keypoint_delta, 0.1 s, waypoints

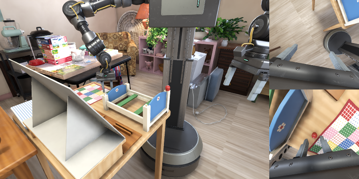R -184 432 846, 0 100 0, -99 0 -14, 40. L 372 260 490, -17 99 -2, -14 0 99, 110. Base. Camera 491, -1 46 89, 100 3 0

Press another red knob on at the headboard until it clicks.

R499540501501500498501500498 L500501500 B500500500
